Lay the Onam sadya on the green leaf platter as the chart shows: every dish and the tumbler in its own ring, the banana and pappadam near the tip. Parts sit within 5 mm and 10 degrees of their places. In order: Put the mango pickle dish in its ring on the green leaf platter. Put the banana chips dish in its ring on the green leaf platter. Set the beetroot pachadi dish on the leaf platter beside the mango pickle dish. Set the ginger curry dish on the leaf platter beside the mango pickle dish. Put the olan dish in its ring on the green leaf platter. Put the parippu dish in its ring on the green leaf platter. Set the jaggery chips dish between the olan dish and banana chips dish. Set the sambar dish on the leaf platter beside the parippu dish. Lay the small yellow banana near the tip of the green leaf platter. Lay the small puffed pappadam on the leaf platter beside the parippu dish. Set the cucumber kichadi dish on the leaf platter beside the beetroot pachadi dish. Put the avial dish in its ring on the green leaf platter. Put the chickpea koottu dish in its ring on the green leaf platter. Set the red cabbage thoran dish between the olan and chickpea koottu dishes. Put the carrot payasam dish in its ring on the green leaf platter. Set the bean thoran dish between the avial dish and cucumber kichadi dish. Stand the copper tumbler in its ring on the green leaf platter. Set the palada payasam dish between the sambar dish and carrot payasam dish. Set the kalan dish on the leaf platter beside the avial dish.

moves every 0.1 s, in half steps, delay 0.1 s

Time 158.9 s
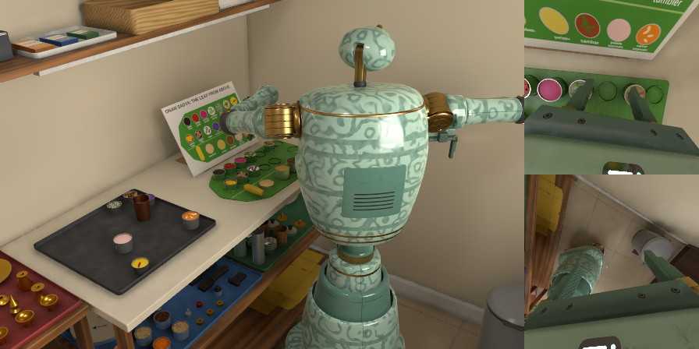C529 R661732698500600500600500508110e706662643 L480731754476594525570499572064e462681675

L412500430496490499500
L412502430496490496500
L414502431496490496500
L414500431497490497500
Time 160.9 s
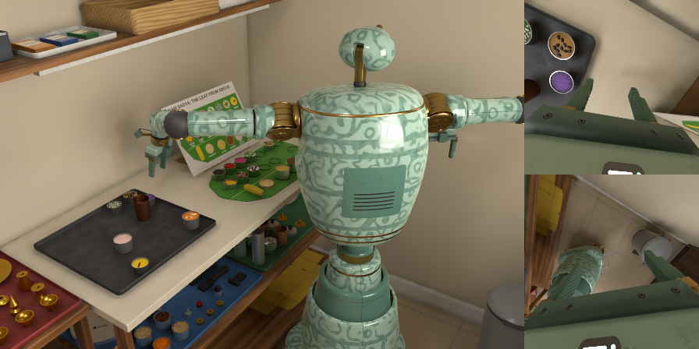C529 R661732698500600500600500508110e706662643 L386731679479597509539500592064e430655614

L424500438499492499500
L430500443499492499500
L443500453499492499500
L456504462500494500500
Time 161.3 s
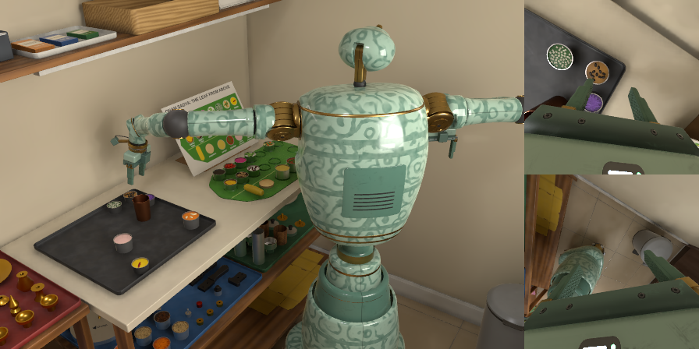C529 R661732697500600500600500508110e706662643 L371731667480598507533500594064e430655614

L469508474500496500500
L481510485
L491506495
hold
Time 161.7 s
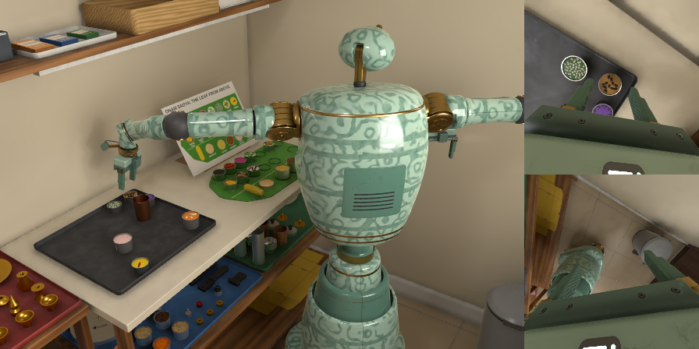C529 R661732697500600500600500508110e706662643 L366733663480598507531500595064e430657615

hold
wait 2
L501514499
L504530498
L504546498
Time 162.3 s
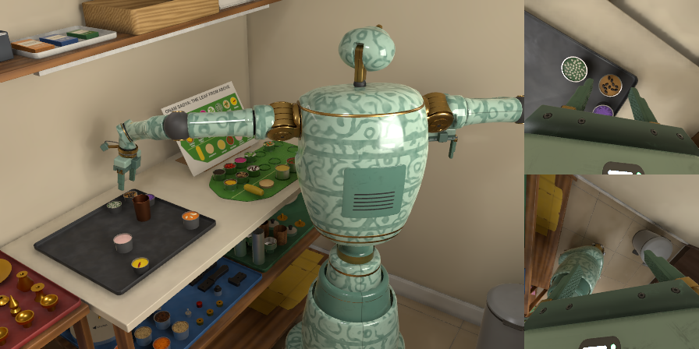C529 R661732697500600500600500508110e706662643 L367735663480598507531500595064e430659616

L504554498
L503548500
L501532499
L501516499
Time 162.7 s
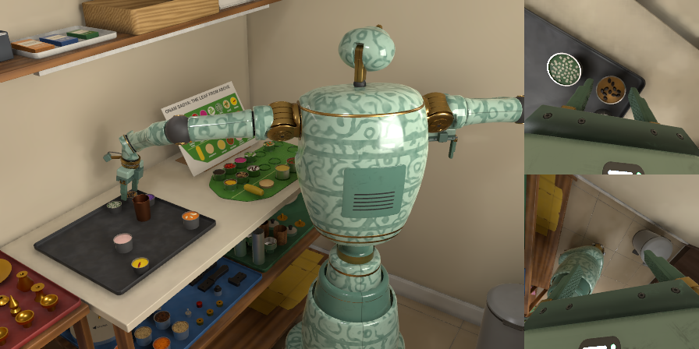C529 R661732698500600500600500508110e706662643 L367746663480598507531500595064e431663619

L501506499
hold
L500500500
L500500500500500500481
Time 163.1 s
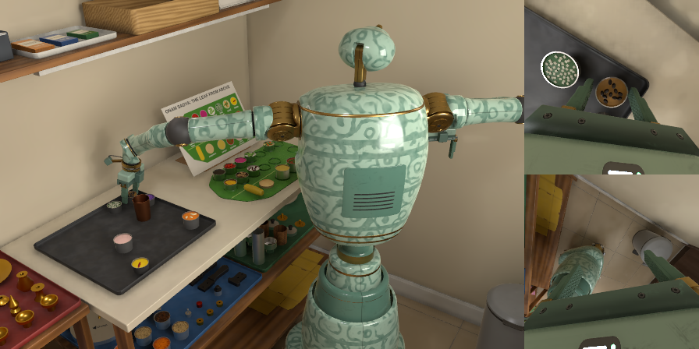C529 R661732697500600500600500508110e706662643 L367747663480598507531500595064e431664619

L500498500
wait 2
L500498500500500500493
L500500500500500500504
hold
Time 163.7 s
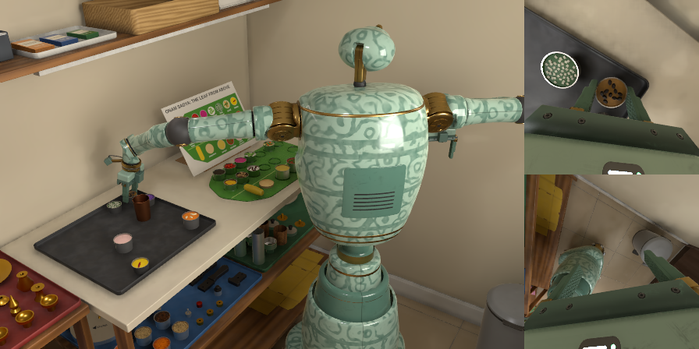C529 R661732697500600500600500508110e706662643 L367747663480598507531500595049e431664619

hold
hold
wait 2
L501484499500500500490
L500468500
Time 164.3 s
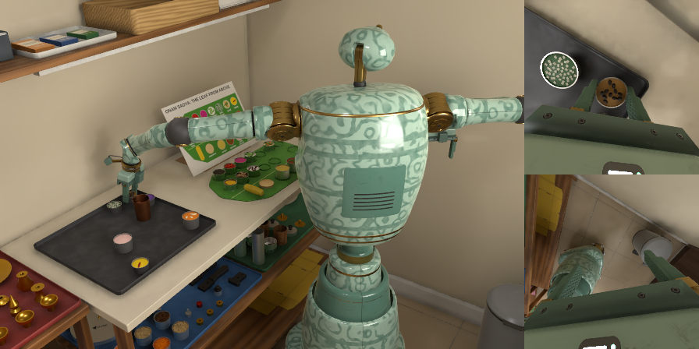C529 R661732698500600500600500508110e706662643 L367746663480598507531500595049e431663619

L501448501500498500500
L507434504
L520434511500494500500
L539446520500488500500
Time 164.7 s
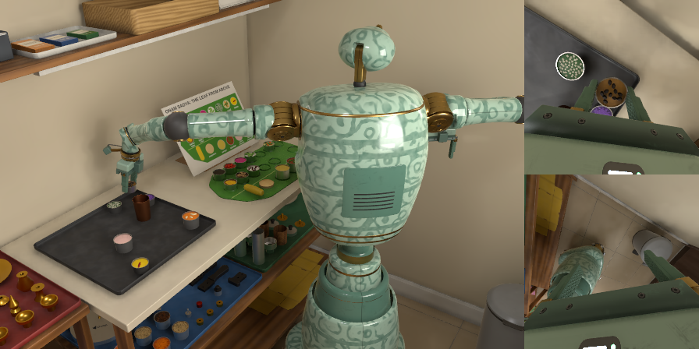C529 R661732697500600500600500508110e706662643 L369733664480598506529500596049e430656614

L558466532500482500500
L575484540499478499500e500494492
L588494546499474499500
L594498552501472499500
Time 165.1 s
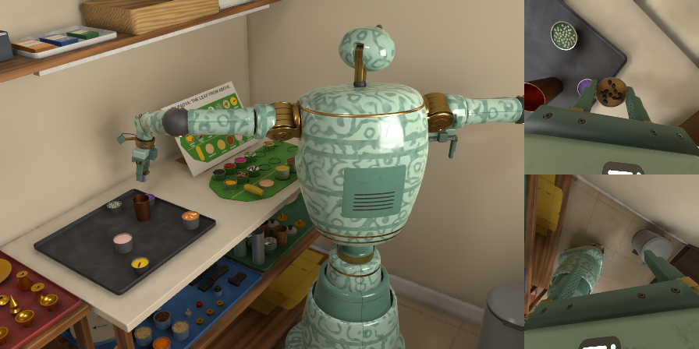C529 R661732697500600500600500508110e706662643 L385728672479598502513500599049e431653611

L595500550500472500500
L597500552500472500500
L598500553500472500500
L597500552500472500500
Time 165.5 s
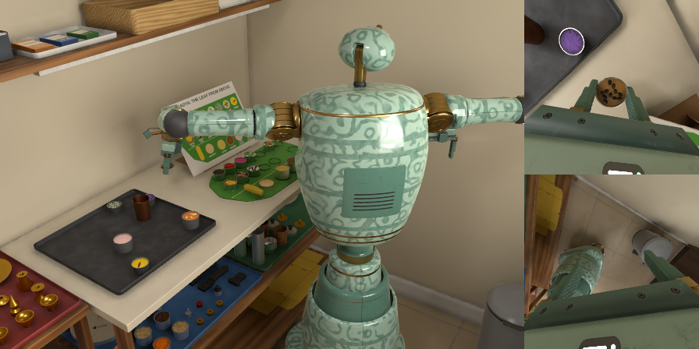C529 R661732698500600500600500508110e706662643 L406729684479598498491500600049e430657616

L597500552501470499500
L595500550500470497500
L597500552499472499500
L595498553500472500500
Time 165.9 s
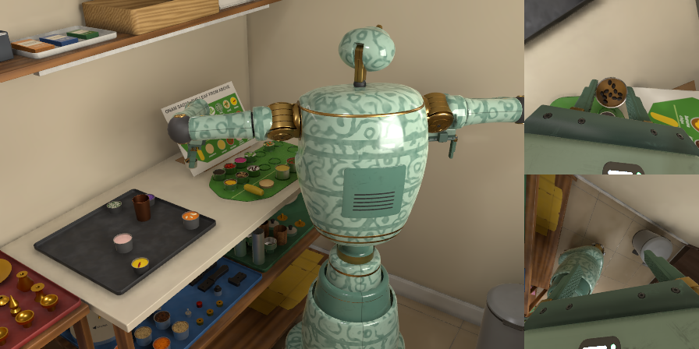C529 R661732697500600500600500508110e706662643 L430729697481598493467500595049e432666627

L597498552500472500500e520536573
L598500550500470500500e524528577
L595500550501470501500
L595500550500472500500
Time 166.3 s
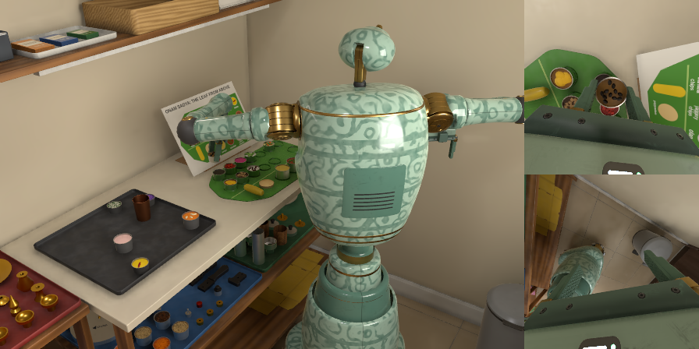C529 R661732698500600500600500508110e706662643 L449729707482598490449500586049e437673644

L597498552500472500500
L595498550500472500500
L595498550501472499500
L597500552501472499500
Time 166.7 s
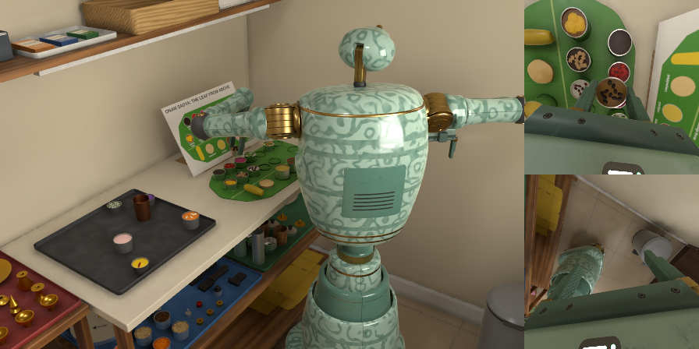C529 R661732698500600500600500508110e706662643 L470729718485598485432500574049e447676661

L597500552503472500500
L597498549501472501500
L589498545500474500500
L581500542501476499500
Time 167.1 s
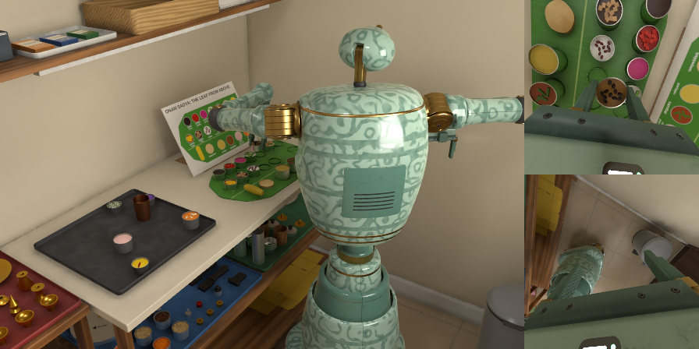C529 R661732698500600500600500508110e706662643 L491729729488598482418500558049e461675677

L565508536503480500500
L549516526503486500500
L530520514501492499500
L514522505501496499500
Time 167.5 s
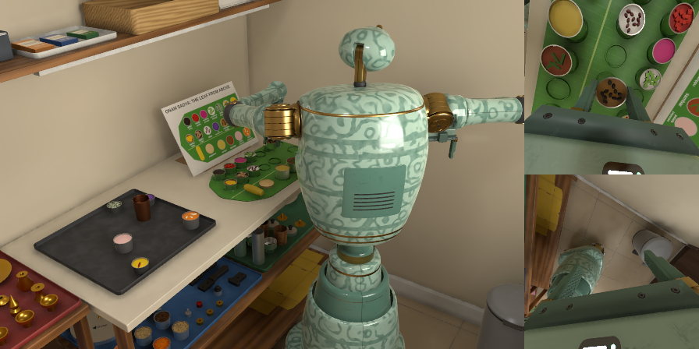C529 R661732698500600500600500508110e706662643 L502732736490598481412500548049e471676684

hold
hold
hold
L500500500
hold
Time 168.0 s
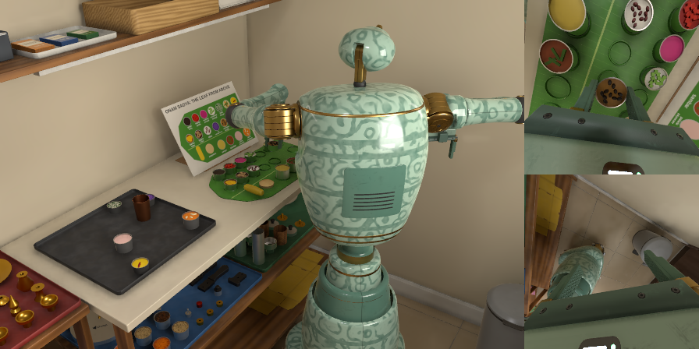C529 R661732698500600500600500508110e706662643 L503734736490598482412500547049e472677683

hold
L499498499
hold
L500500497
L501512499
L503528497
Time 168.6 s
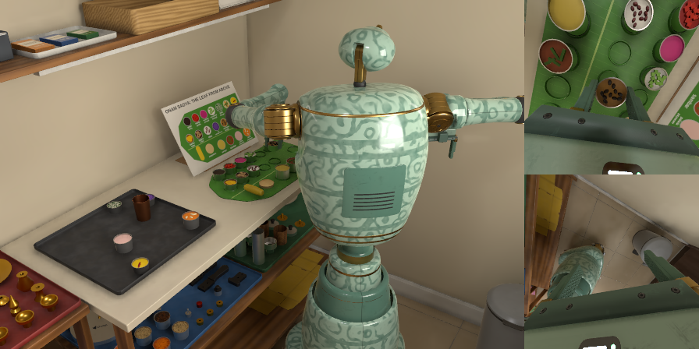C529 R661732698500600500600500508110e706662643 L503735736490598482412500547049e472678683

L504542496
L504552496
L503544497
L501530499
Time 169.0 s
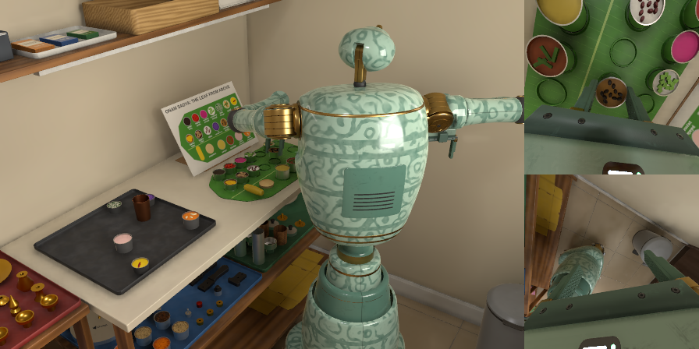C529 R661732698500600500600500508110e706662643 L503744735490598482412500547049e474684682

L500516500
L500506500500500500515
hold
hold
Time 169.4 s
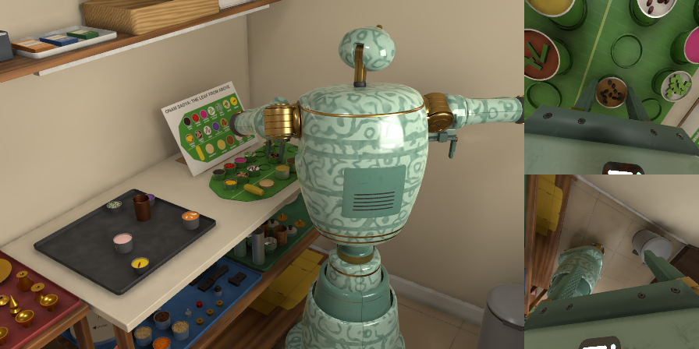C529 R661732698500600500600500508110e706662643 L504747735490598482412500547064e475685682

hold
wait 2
L499486499
L499470499
L494452497
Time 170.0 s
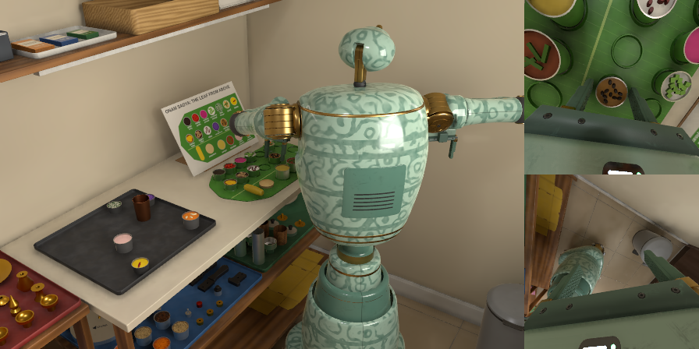C529 R661732698500600500600500508110e706662643 L503745735490598482412500547064e474683682

L488440492e477476495
L474442481
L458456472501502499500
L439474460503502497500
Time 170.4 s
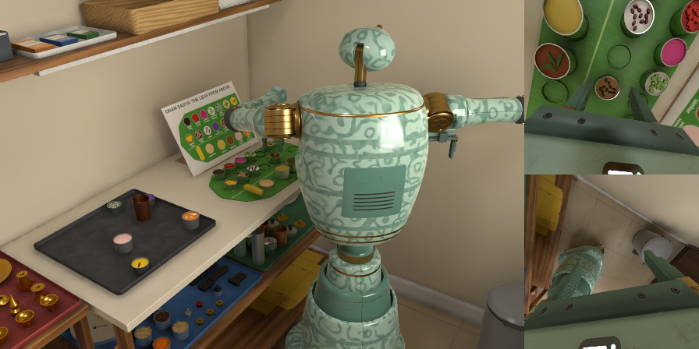C529 R661732698500600500600500508110e706662643 L499734732490598483412500547064e466678679

L425490449503502497500
L414498442501504499500
L411500440501504499500
L409500440503504497500
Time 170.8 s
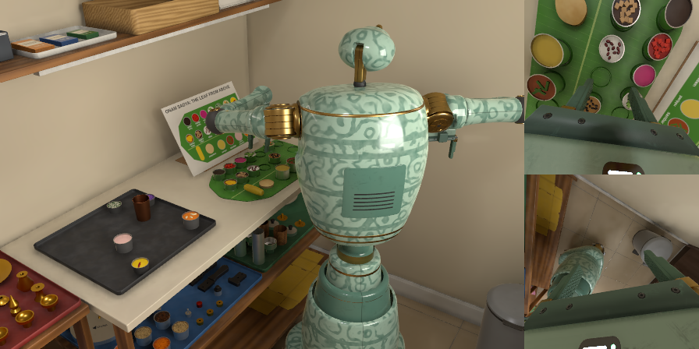C529 R661732698500600500600500508110e706662643 L483731721491599486413500550064e449676664

L410500441503504497500
L411500440503504497500
L411500440
L413500441501502499500
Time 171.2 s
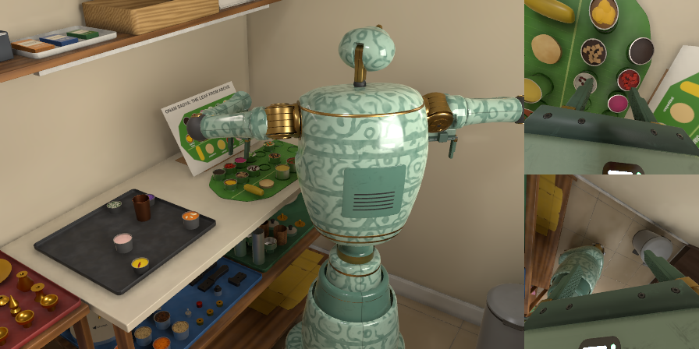C529 R661732698500600500600500508110e706662643 L463731708493599489415500552064e437673646

L410500441503504497500
L410500441503504497500
L411500440503504497500
L413500441503504497500
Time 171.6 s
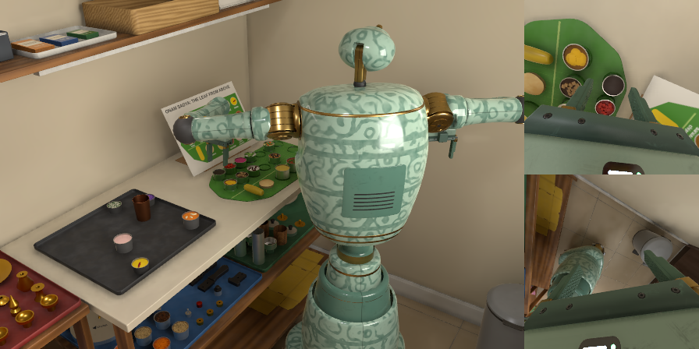C529 R661732697500600500600500508110e706662643 L443732695495599491416500555064e432666628

L411500440503502497500
L413500441504502498500
L413500441504504498500
L411500440503504497500
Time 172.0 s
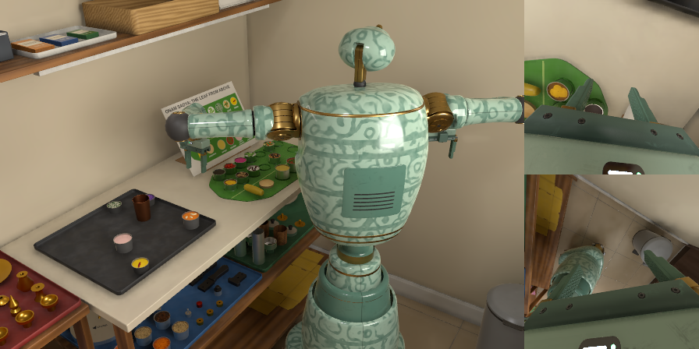C529 R661732697500600500600500508110e706662643 L423732682496600495418500557064e430656615

L410498441503504497500
L413500441504504498500
L414500442504504498500
L419498446503504497500
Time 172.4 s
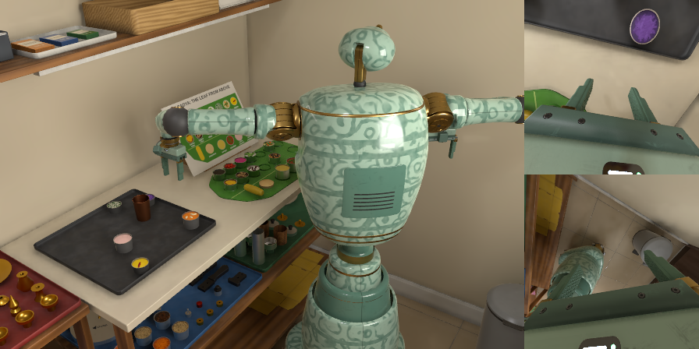C529 R661732698500600500600500508110e706662643 L404732669498600497419500559064e431650608

L427500452503502497500
L438502458503502500500
L452504466
L468506476500502500500
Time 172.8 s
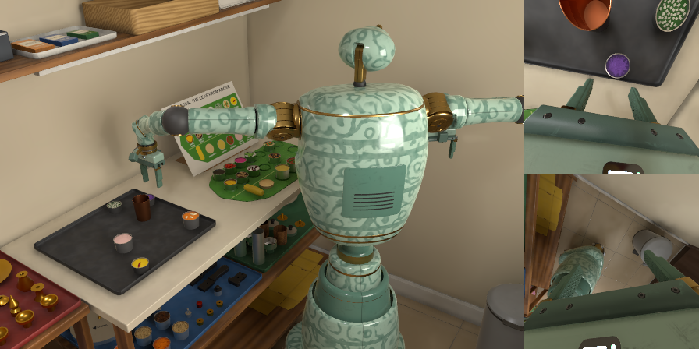C529 R661732697500600500600500508110e706662643 L387732658500600500421500561064e431650608

L480510487
L490508493
hold
hold
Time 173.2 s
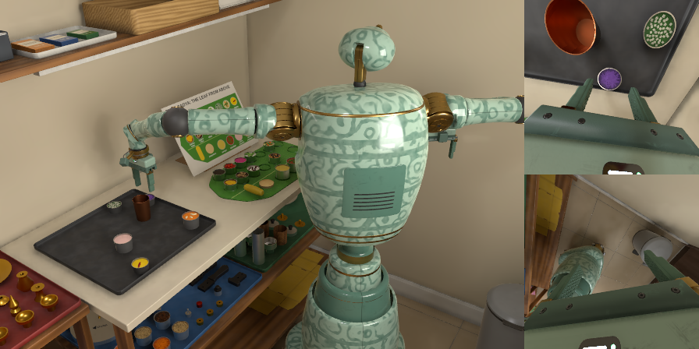C529 R661732698500600500600500508110e706662643 L385734656500600500421500561064e431651609

hold
hold
L503512500
L504528498
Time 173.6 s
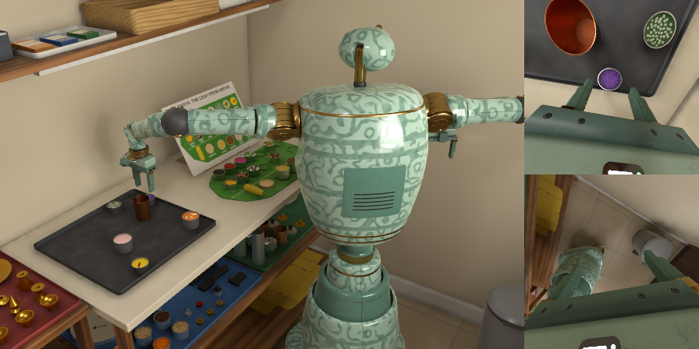C529 R661732697500600500600500508110e706662643 L385735656500600500421500561064e431652609

L506546497
L506552497
L504544498
L501530499
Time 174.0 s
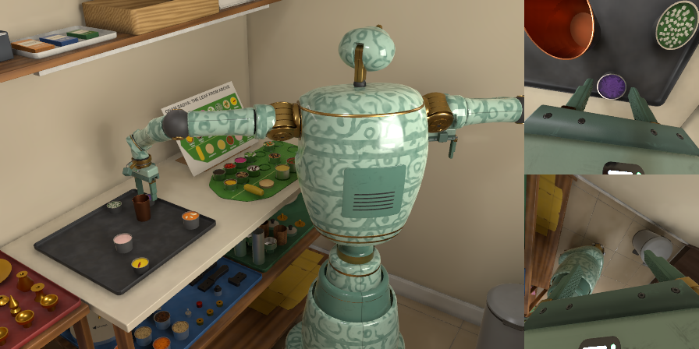C529 R661732698500600500600500508110e706662643 L386745656500600499421500561064e431655612

L500516500
L500508500
hold
hold
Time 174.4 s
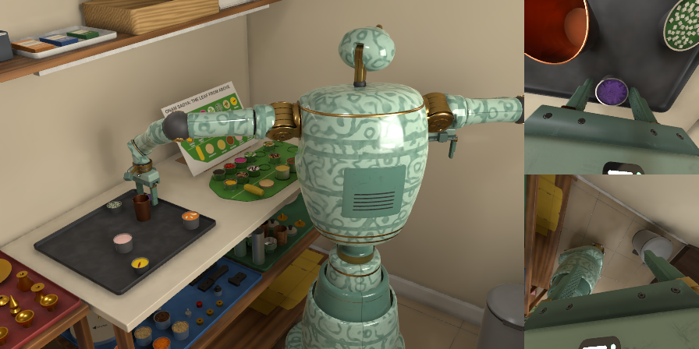C529 R661732697500600500600500508110e706662643 L386748656500600500421500561064e430657613

L501498499500500500481
hold
hold
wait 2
L500500500501500499492
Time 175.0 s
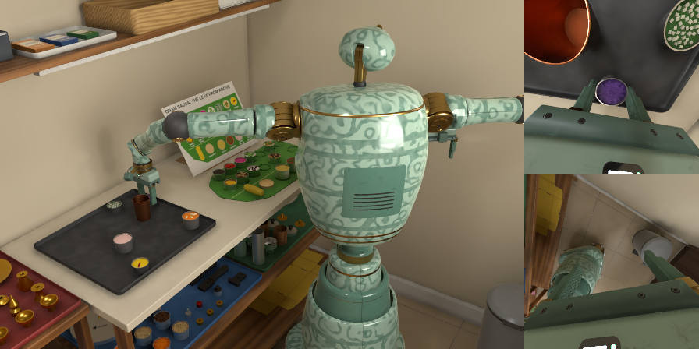C529 R661732697500600500600500508110e706662643 L386747656500600500421500561050e430656613

hold
L500500500500500500500
hold
L500498500500500500490
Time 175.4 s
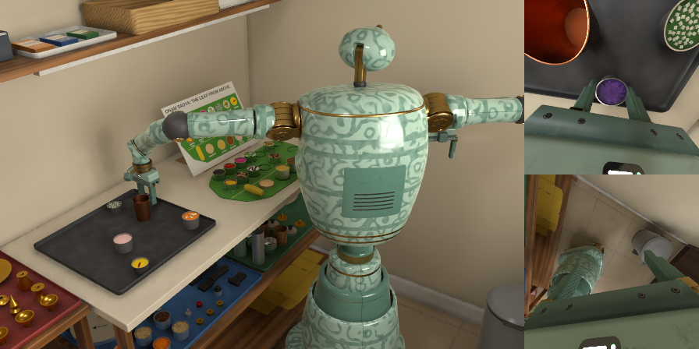C529 R661732697500600500600500508110e706662643 L386747656500600500421500561049e430657613

L500486500
L500472500501500501500
L501452501
L507436504
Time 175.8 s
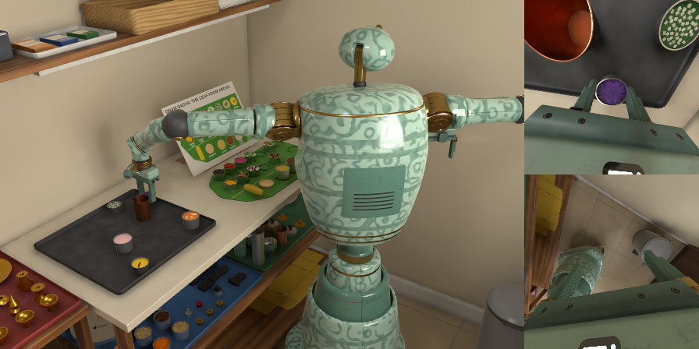C529 R661732697500600500600500508110e706662643 L386742656500600500421499562049e431653610

L519436512e505478474
L533446520500498500500
L552466532500496500500
L570484543
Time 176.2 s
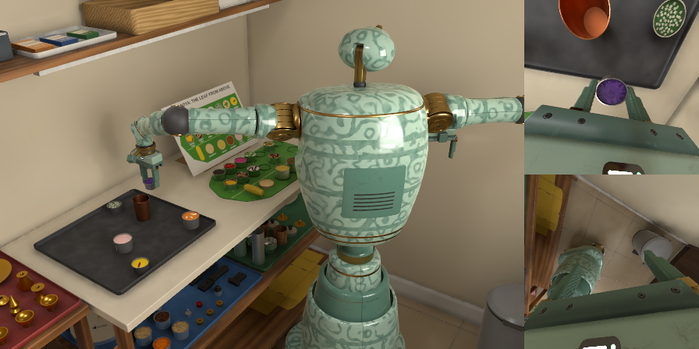C529 R661732697500600500600500508110e706662643 L393730661499600501420499560049e432648605

L581494551499496499500
L588498555
L593498556501496499500
L591498555501496499500
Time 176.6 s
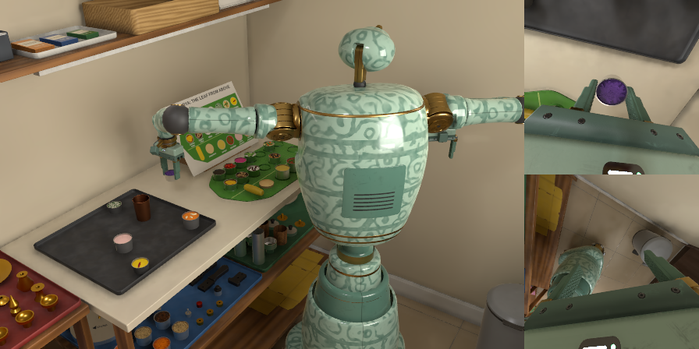C529 R661732698500600500600500508110e706662643 L415729674499600500418499558049e431649608

L590500556501496499500
L590500556500496500500
L590500556500496500500
L590498556500496500500
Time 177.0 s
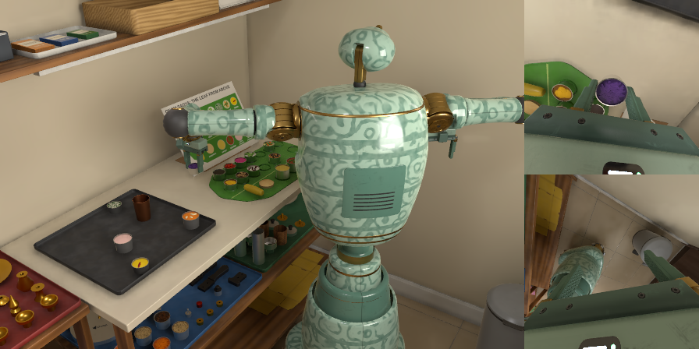C529 R661732698500600500600500508110e706662643 L432729685499600500417499555049e430656615

L590498556500496500500
L588500555500496500500
L590500556501496499500e512544569
L591498555501496499500
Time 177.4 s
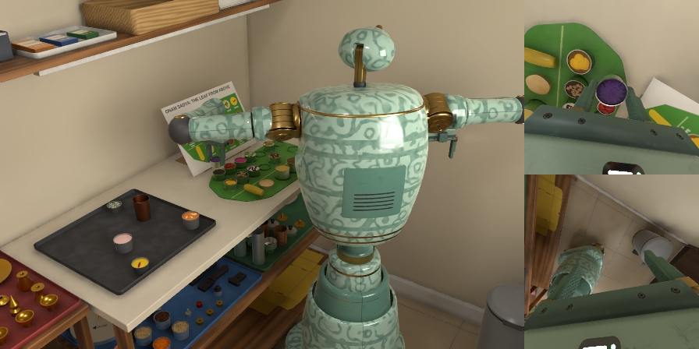C529 R661732698500600500600500508110e706662643 L452730698500600500415500553049e432667629

L591498555500496500500
L591500555500496500500
L590498556500496500500
L588498555501496499500
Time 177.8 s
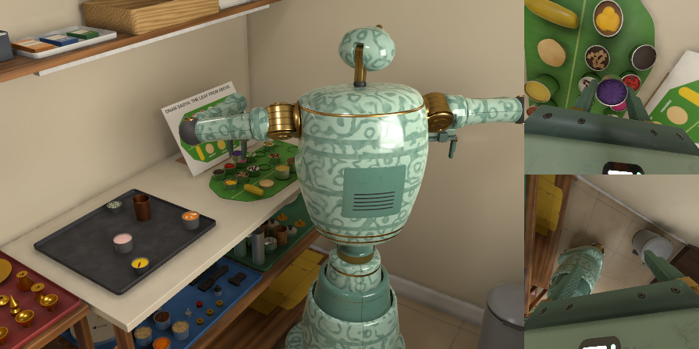C529 R661732698500600500600500508110e706662643 L472729710500600499413500550049e439675647

L584498551501496499500
L575500545
L561508537501498501500
L546516527501498501500
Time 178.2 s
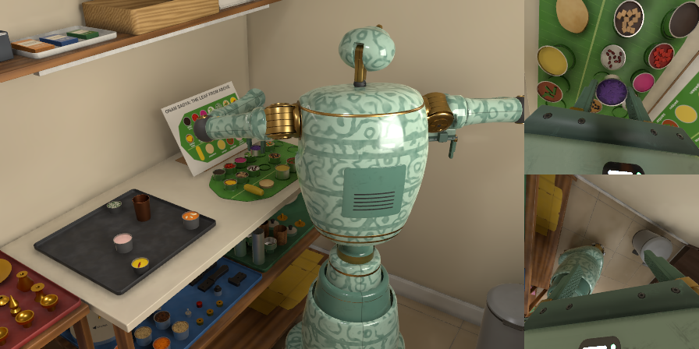C529 R661732698500600500600500508110e706662643 L489730720499600499412500548049e448679661

L529520516
L513520507
L503512500
hold
